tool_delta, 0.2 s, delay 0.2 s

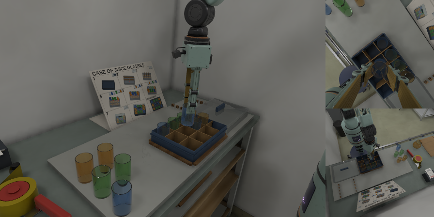R 126 326 786, 0 100 0, -9 0 100, 52. Camera 1363, 2 40 91, 100 -5 0

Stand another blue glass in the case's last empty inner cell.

R500500526500500500490
